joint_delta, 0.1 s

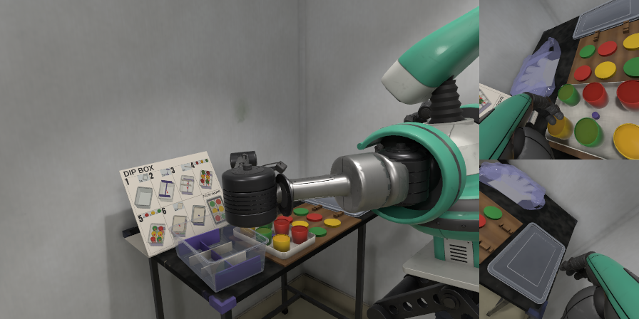R joints -31 57 64 140 74 -85 18, 354 -385 999, 1 0 -100, 100 1 1, 96, tips 15 -12 123, 21 106 124, 4 106 125, -13 107 122, -28 104 102. L joints 97 66 -93 110 92 -50 -5, 512 179 921, 0 -1 -100, -67 75 0, 64, tips 15 -7 125, 24 -86 126, 7 -86 126, -10 -40 66, -22 -39 59. Torso joints 224. Base. Camera -221 845 1341, 74 -62 -24, -65 -76 -5

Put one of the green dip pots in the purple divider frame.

R500500500500500500500500t500500500i500500500m500500500r500500500l500500500 L491459511476530492446499t500500500i500500500m500500500r500500500l500500500 B500500500
